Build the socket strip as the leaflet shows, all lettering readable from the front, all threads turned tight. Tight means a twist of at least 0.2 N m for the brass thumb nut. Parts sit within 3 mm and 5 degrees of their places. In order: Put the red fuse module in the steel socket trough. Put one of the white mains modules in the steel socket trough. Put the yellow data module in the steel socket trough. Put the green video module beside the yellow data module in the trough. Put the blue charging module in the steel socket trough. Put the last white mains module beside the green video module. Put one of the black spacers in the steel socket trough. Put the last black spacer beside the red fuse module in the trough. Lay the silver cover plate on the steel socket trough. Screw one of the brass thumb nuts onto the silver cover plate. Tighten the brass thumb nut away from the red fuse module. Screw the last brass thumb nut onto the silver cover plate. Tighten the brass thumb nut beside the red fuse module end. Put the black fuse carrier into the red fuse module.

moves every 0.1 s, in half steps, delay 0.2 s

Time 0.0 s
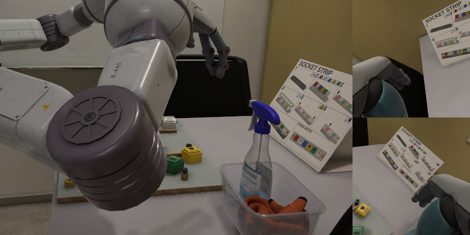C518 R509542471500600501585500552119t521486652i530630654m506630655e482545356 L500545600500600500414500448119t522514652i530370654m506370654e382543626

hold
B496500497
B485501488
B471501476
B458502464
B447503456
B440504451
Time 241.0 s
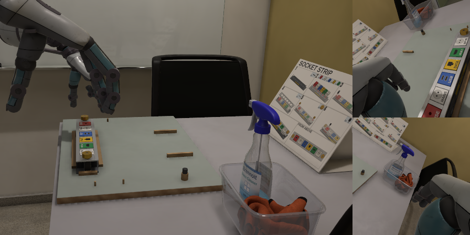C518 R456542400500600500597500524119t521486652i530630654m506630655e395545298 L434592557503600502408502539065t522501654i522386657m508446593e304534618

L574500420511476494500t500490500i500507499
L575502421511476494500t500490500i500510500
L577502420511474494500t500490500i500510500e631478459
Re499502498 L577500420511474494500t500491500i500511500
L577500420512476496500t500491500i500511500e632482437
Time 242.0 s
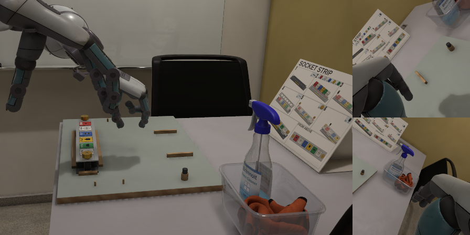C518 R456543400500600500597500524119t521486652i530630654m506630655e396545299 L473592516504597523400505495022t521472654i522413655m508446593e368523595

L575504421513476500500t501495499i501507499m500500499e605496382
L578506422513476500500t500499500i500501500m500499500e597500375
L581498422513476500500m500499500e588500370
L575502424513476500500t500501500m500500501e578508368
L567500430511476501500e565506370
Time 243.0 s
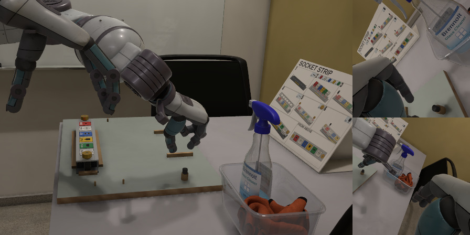C518 R456543399500600500597500524119t521486652i530630654m506630655e395545298 L509593479489591540410508456016t521467653i523417655m508446593e414524530

hold
hold
L503514503
L504526505
L504536505
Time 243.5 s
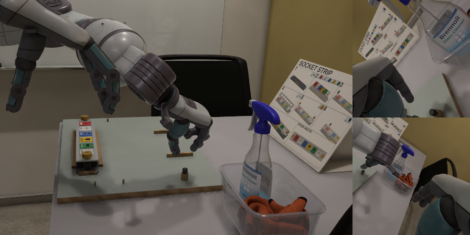C518 R456542400500600501597500524119t521486652i530630654m506630655e395545298 L510594479489591541411509456016t521467653i523417655m508446593e414525529

L505540503e502516496
L505542503
L504540502
L501536502
L500524503
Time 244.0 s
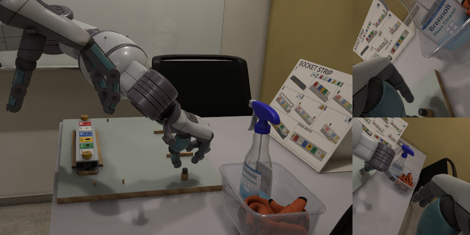C518 R456542400500600501597500524119t521486652i530630654m506630655e395545298 L511605480489591541411509456016t521467653i523417655m508446593e415531528

L500512503
hold
hold
hold
Lt500497500i500504500
L502500499t500495500i500505500
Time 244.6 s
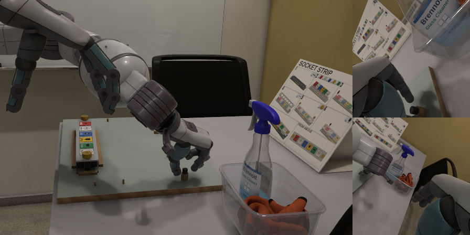C518 R456542400500600501597500524119t521486652i530630654m506630655e395545298 L511608480489591541411509456016t521467653i523417655m508446593e415533528

Li501506500
Lt500496500i501506500
Lt500496500i501506500
Lt500501500i501505500
Li501506500
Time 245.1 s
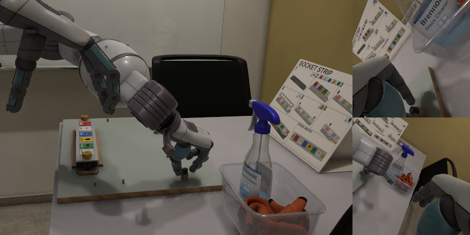C518 R456542400500600501597500524119t521486652i530630654m506630655e395545298 L511608480489591541411509456006t521462653i524425655m508446593e415533528

Li500505500
Li500506500
Lt500499500i500505500
Lt500493499i501506498m500500498
Lt501486497i502512495m500501496
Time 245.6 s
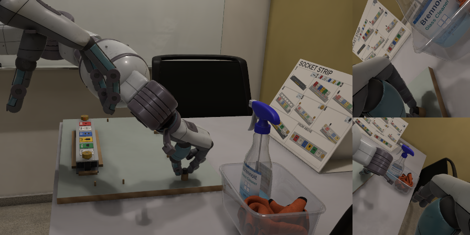C518 R456542400500600501597500524119t521486652i530630654m506630655e395545298 L512608480489591541411509456005t521464653i524432656m508446593e415533528

Lt502483495i503516493
Lm500500496
L500492500t502483495i503517494m500500496
L500476500m500500496
L498456501m500500496e497470505
